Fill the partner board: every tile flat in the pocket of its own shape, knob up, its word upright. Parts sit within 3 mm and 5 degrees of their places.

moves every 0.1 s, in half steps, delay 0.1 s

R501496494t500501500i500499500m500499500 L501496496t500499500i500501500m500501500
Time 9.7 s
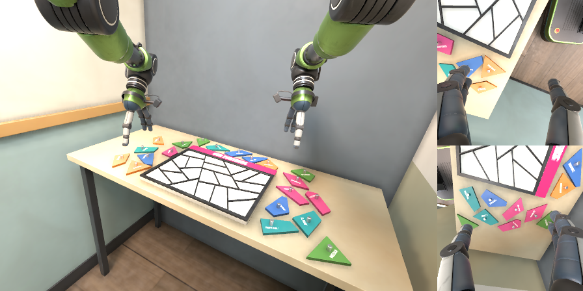C523 R567559411500600500517500599126t500425646i512574647m488574647e559473347 L438571421500600500483500401126t500575645i512426647m488426647e440486356

R503498493502502500500t500509500i500491500m500491500 L499498496502498502500t500491500i500509500m500509500
R509502492504508497500t500512500i500488500m500488500 L495502497505492503500t500488500i500512500m500512500
R524516489510524490500t500511500i500489500m500489500 L485510499514476508500t500489500i500511500m500511500
R548532485517546482500t500510499i500490499m500490499 L473516499525456513500t500489500i500511500m500511500
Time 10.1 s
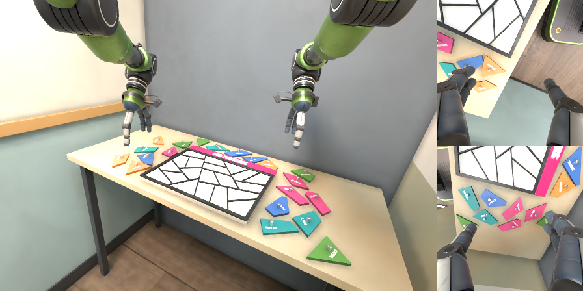C523 R567559411501600501519499598112t500435646i512564647m488564647e559473347 L437572421499600501485501401113t500566646i512436647m488436647e440486356

R570546472524572475500t500511500i500489500m500489500 L462520491534430518500t500489500i500511500m500511500
R587550455529592472500t500511500i500489500m500489500 L453518481543410520500t500489500i500511500m500511500
R587544432530606474500t500512500i500488500m500488500 L450510463544396518500t500489500i500511500m500511500
R582534411530614476500t500511500i500489500m500489500 L451502446542388516500t500489500i500511500m500511500
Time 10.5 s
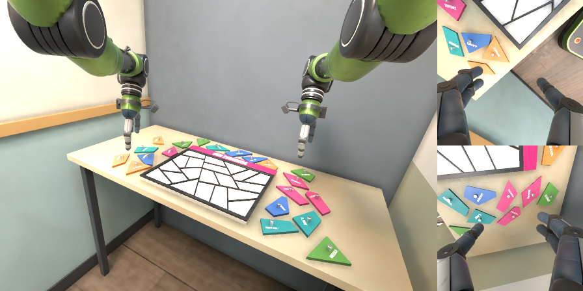C523 R579566407517598510554482582087t500447646i512551647m488551647e561486335 L431575421486598517522520405088t500553646i512448647m488448647e438496345

R566520391527616482500t500511500i500489500m500489500 L457490427536384509500t500489500i500511500m500511500
R551508374524618489500t500511500i500488500m500488500 L464480411533382502500t500489500i500512500m500512500
R530494360522620498500t500512500i500488500m500488500 L477468394529382492500t500489500i500512500m500512500
R511480349521620504500t500512500i500488500m500488500 L491458382524382485500t500488500i500512500m500512500
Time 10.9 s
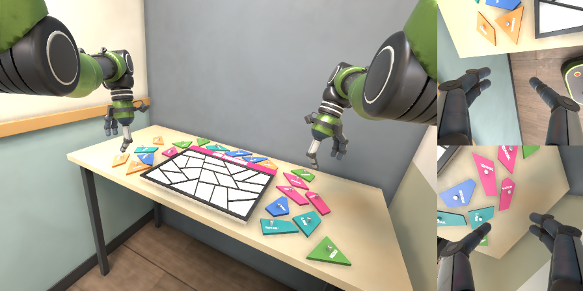C523 R590570390532594508589467530061t500460646i512538647m488538647e561504312 L424573410468592521572539442062t500540646i512461647m488461647e436508324

R489464341521620512500t500512500i500488500m500488500 L507448370518384478500t500488500i500512500m500512500
R471450339520618519500t500513500i500488500m500488500 L522438361515384471500t500487500i500513500m500513500
R451434341518612527500t500503500i500499500m500499500 L539428358511388463500t500494500i500505500m500505500
R434422348517606533500t500510497i500492498m500492498 L555416355508392456500t500490497i500508498m500508498
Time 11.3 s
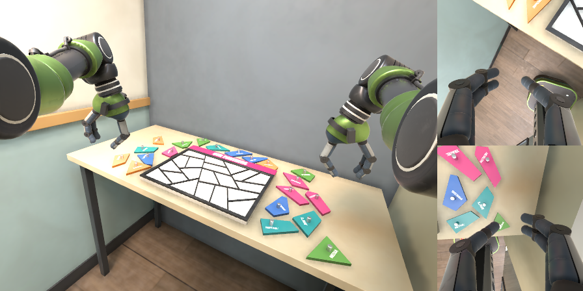C523 R589564365528596499590474464033t500475646i512525647m488525647e555514284 L425565389469594510595531503034t500526646i512475647m488475647e437514301

R425414366517596535500t500505500i500495500m500495500 L563412365503402453500t500495500i500505500m500505500
R423414387515582536500t500510497i500492498m500492498 L566412381501416453500t500490497i500508498m500508498
R437428417512562528500t500518493i500486495m500486495 L556426410499438462500t500482493i500514495m500514495
R455450448506540521500t500503499i500497499m500497499 L539448441499460474500t500496499i500503499m500503499
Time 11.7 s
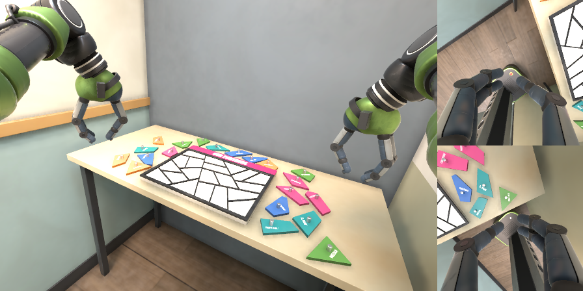C523 R577551344507600499562494422019t500483644i512519646m488519646e543515260 L435551368491600502585507553018t500517644i512482646m488482646e441515277

R476472472502522512500t500508497i500492498m500492498 L522470469499478484500t500506503i500497502m500497502
Rt500489505i500506503m500506503
hold
hold
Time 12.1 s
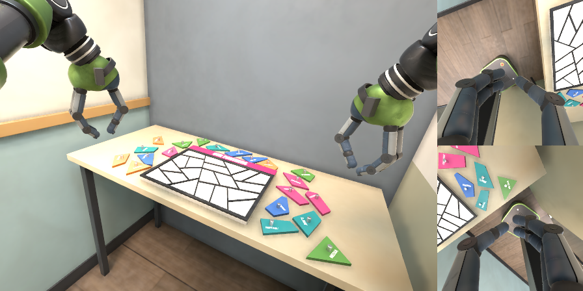C523 R572546339500600500551500414010t500487643i512514645m488514645e538513253 L439546362500600501577499564019t500518645i512482646m488482646e443513269

hold
R500498498t500499500
hold
hold
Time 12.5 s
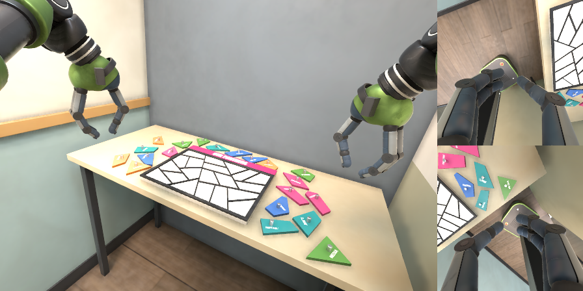C523 R572546339500600500551500414021t500480646i512518646m488518646e538513253 L439546362500600500577499564021t500520646i512482647m488482647e443513269

R500498498 L499500496
hold
R499498496
hold
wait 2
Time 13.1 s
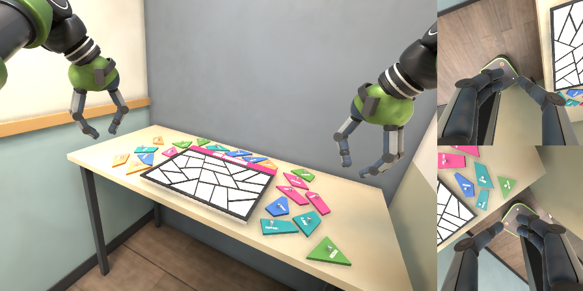C523 R572546339500600500551500414021t500480645i512518646m488518646e538513253 L439546362500600500577499564021t500520646i512482647m488482647e443513269

hold
B502502498
B509506494
B518512489
B528517484
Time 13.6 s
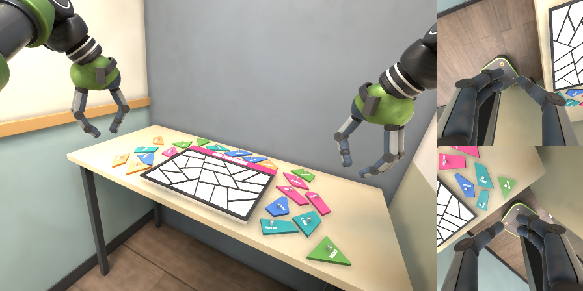C523 R572546339500600500550500414021t500480645i512518646m488518646e537513254 L440546364500600501578499563021t500520646i512482647m488482647e442513271

L494504509498500500500 B537523478
L494504511 B544527473
B550531469
B555534467
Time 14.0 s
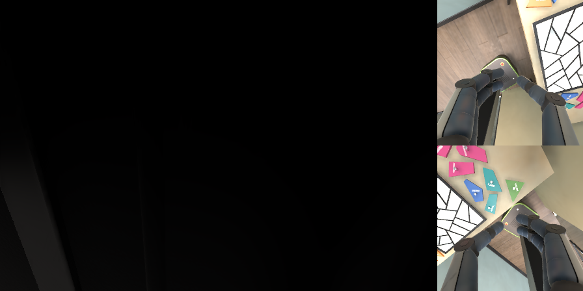C523 R570546352500600500544500410021t500480645i512518646m488518646e531513267 L440546385500600500582500558021t500520646i512482647m488482647e437513289

B558536465
R500500500 B560536464
B560536463
B558536464
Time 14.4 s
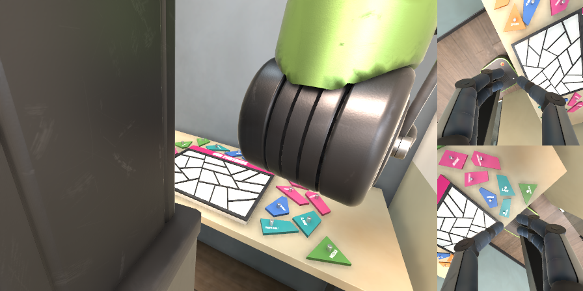C523 R569546370500600500535500406021t500480645i512518646m488518646e521513288 L443546416500600500587500549021t500520646i512482647m488482647e430513320

B555534466
B551531469
B545528473
B537523477
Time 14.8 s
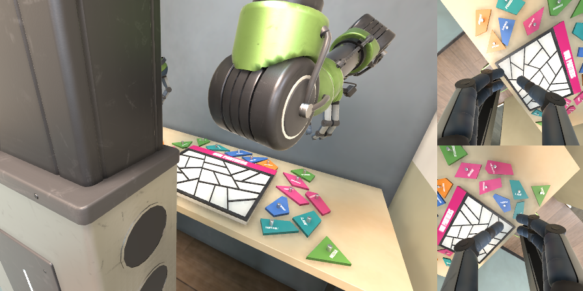C523 R570546387500600500526500403021t500480645i512518646m488518646e515513311 L449546446500600500591500540021t500520646i512482647m488482647e427513352

B528518482
B519513488
B510507494
hold
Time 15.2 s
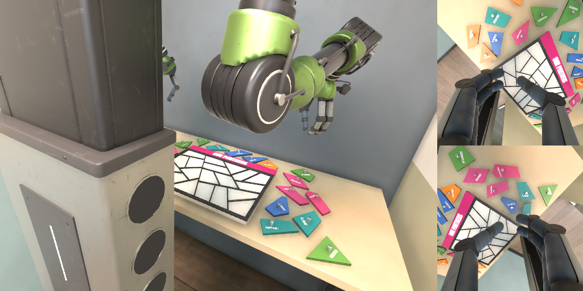C523 R571546395500600500521500402021t500480645i512518646m488518646e511513323 L452546459500600500593500536021t500520646i512482647m488482647e427513368

hold
hold
hold
hold
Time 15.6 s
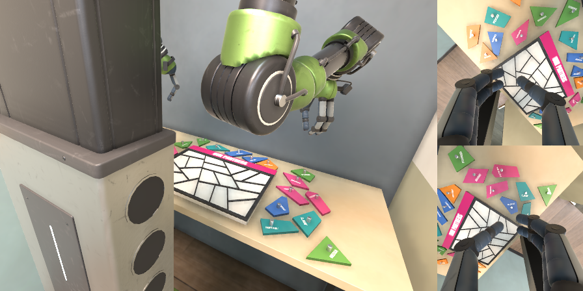C523 R571546394500600500521500402021t500480645i512518646m488518646e511513324 L453546458500600500593500536021t500520646i512482647m488482647e427513369

hold
hold
hold
hold
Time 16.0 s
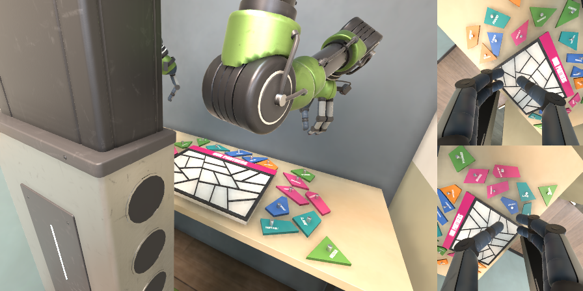C523 R572546395500600500521500402021t500480645i512518646m488518646e512513324 L453546459500600500593500536021t500520646i512482647m488482647e427513370

R499500496 L499500496
R500508498e500510500 L500508498e500510500
R500524498e500524500 L500524498e500524500
R498542500e500540500 L500542500e500540500
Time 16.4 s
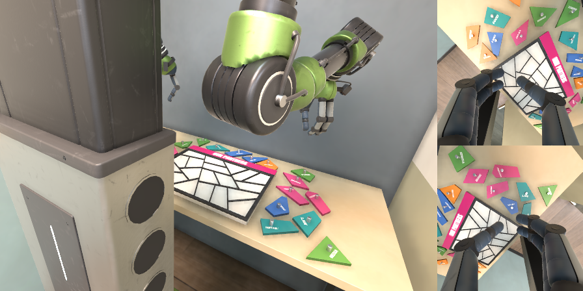C523 R572547394500600500521500402021t500480645i512518646m488518646e512514324 L453547459500600500593500536021t500520646i512482647m488482647e427514370

R498560498e498550498 L500560498e500550498
R500566498e498554498 L498566498e499554496
R500562498e498556498 L498562498e500556498
R500558498e500556500 L500558498e500556500
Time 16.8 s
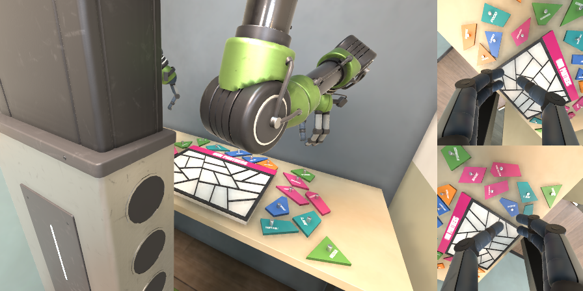C523 R572556394500600500521500402021t500480645i512518646m488518646e511521324 L453556459500600500593500536021t500520646i512482647m488482647e427521369

R500556498e500556500 L500554498e500556500
R500554498e500556500 L500554498e500556500
R500552498e500556500 L500552498e500556500
R498548498e502556502 L500548498e500556502
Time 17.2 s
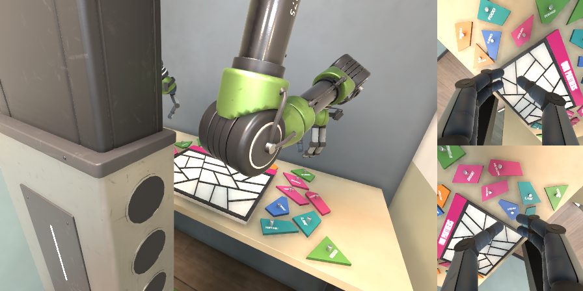C523 R572565394500600500521500402021t500480645i512518646m488518646e511530324 L453565459500600500593500536021t500520646i512482647m488482647e427530369

R498538498e503554504 L500538498e501554504
hold
hold
hold
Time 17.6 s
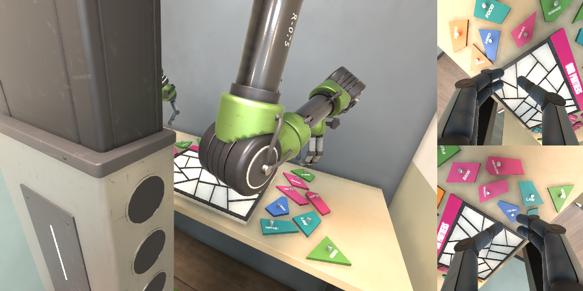C523 R571571394500600500521500402021t500480645i512518646m488518646e512538324 L453571459500600500593500536021t500520646i512482647m488482647e427538370

hold
L506542501
L518580507500502500500
L549604519500504500500
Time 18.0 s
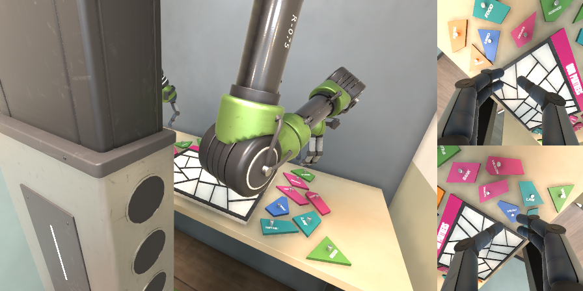C523 R571571394500600500521500402021t500480645i512518646m488518646e512539324 L453574459500600500593500536021t500520646i512482647m488482647e427539370

L582598535500506500500
R500500500 L620566550
L644536561502504500500
L662510566
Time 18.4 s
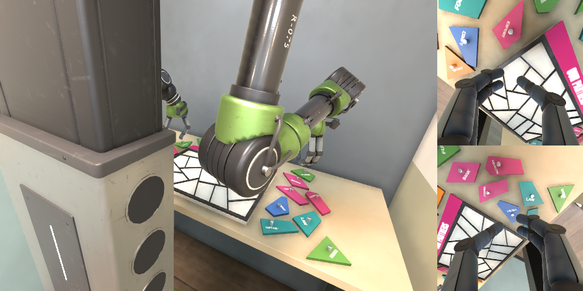C523 R571571394500600500521500402021t500480645i512518646m488518646e512539324 L467588465499600499594501533021t500520646i512482647m488482647e425540375

L668500569502498498500
L672496568502494498500
L672496568502490498500
L672496568502488498500
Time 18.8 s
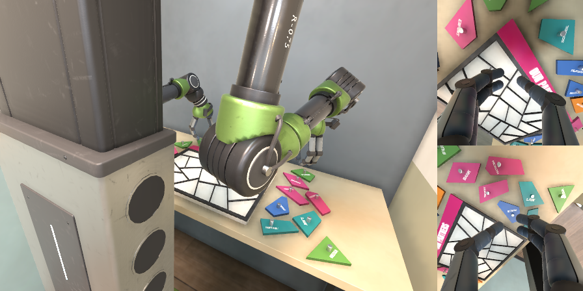C523 R572571395500600500521500402021t500480645i512518646m488518646e512539324 L493590476499600500594501535021t500520646i512482647m488482647e432540394

L671496571502486498500
L668498569502484498500
L660502567502484498500
L635520555502486498500
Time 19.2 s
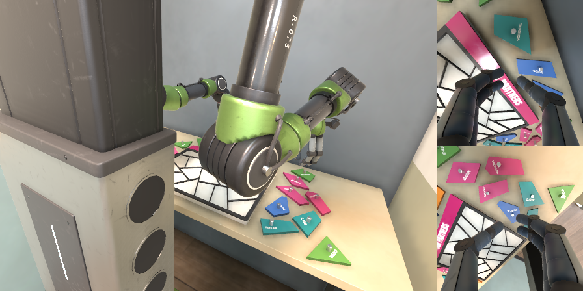C523 R572571395500600500521500402021t500480645i512518646m488518646e512539324 L520590488499600500591501542021t500520646i512482647m488482647e447536412

L602538541502488498500
L562556525
L531562512
L511562504
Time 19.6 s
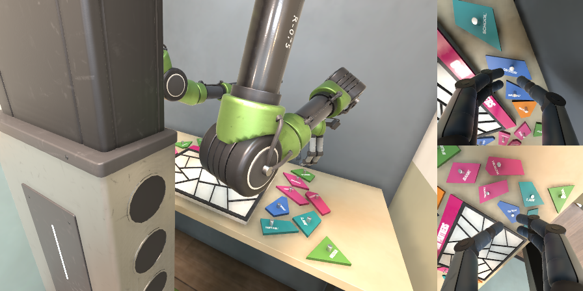C523 R572571395500600500521500402021t500480645i512518646m488518646e511539324 L537597494499600500588501547021t500520646i512482647m488482647e462527423

L502556500
L500542500
L498530498
hold
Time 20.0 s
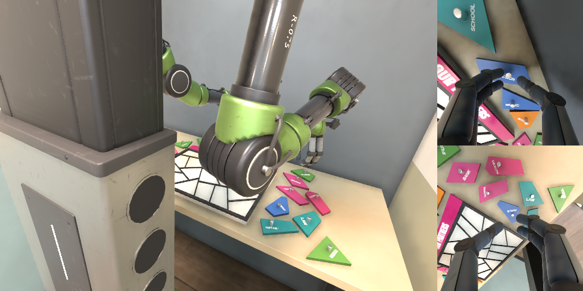C523 R572571394500600500521500402021t500480645i512518646m488518646e511539324 L538606495500600500588500547021t500520646i512482647m488482647e465525426

L498506498
hold
hold
hold
hold
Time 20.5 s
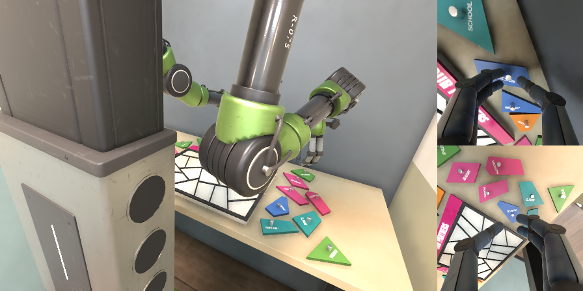C523 R572571394500600500521500402021t500480645i512518646m488518646e511539324 L538607495500600500588500547021t500520646i512482647m488482647e465525426

L499508496t500495500i500505500m500505500
L499518494t500494500
L499524494t500494500i500506500m500506500
L499522496t500494500i500506500m500506500
L499516496t500494500i500506500m500506500
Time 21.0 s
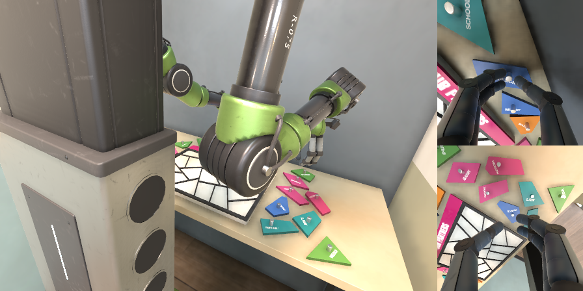C523 R572571395500600500521500402021t500480645i512518646m488518646e511539324 L538609494500600500588500547012t500515646i512486647m488486647e466524427

Lt500494500i500506500m500506500
Lt500494500i500506500m500506500
L498502498t500498499i500502499m500502499
Lt500497498i500503498m500502498
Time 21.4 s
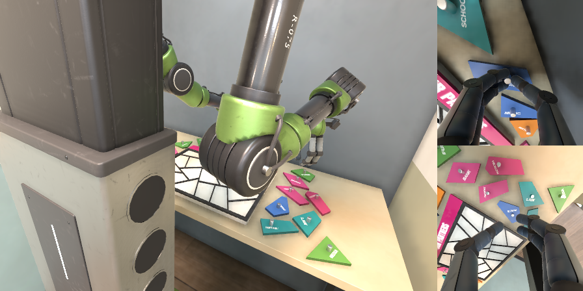C523 R572571394500600500521500402021t500480645i512518646m488518646e511539324 L538611494500600500588500547001t500509647i512491648m488492648e466523427

L498502498498500500500
hold
hold
hold
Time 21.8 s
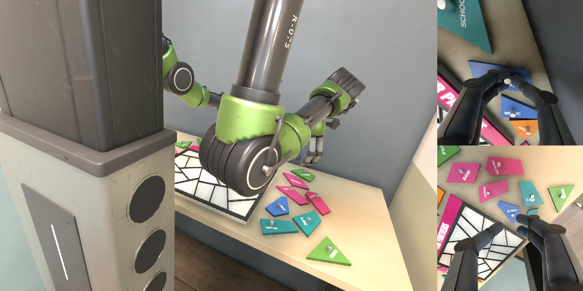C523 R572571395500600500521500402021t500480645i512518646m488518646e511539324 L538611494500600500588500547001t500509645i512491647m488491646e467523428

L497498496
L497490496
L498480498
L498464500
L498454500
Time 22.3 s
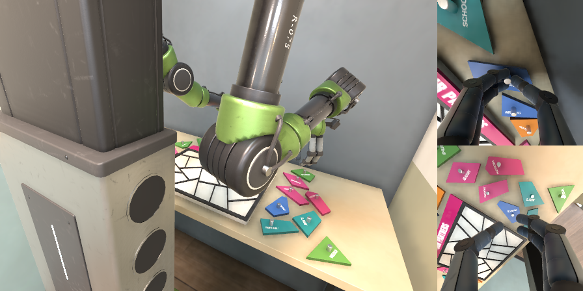C523 R572571395500600500521500402021t500480645i512518646m488518646e511539324 L538611494500600499588500547001t500509645i512491647m488491646e466524427

L498462498
hold
hold
hold
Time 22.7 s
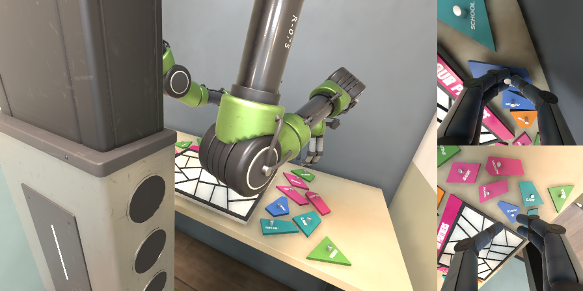C523 R572571394500600500521500402021t500480645i512518646m488518646e511539324 L538605494500600500588500547001t500509645i512491647m488491646e464525425

hold
hold
R502538489500494500500 L497486496
R510576476500486500500 L494474491500502500500
R522600447500468500500 L484464471500512500500
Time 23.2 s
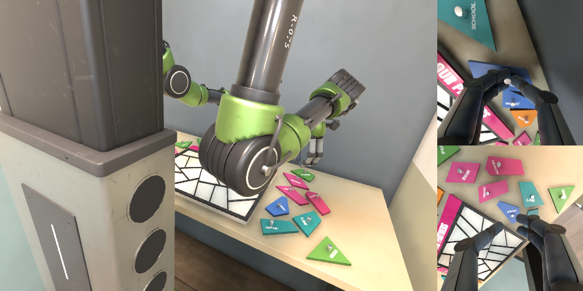C523 R572574394500600500523500403021t500480645i512518646m488518646e511539324 L538604494500600500588500547001t500509645i512491647m488491646e464525425

R535596420500452500500 L471460445502522500500
R539576409502444500500 L452470410502538500500
R538560413502448500500 L433482378502552500500
R527558438502464500500 L421494356500564500500
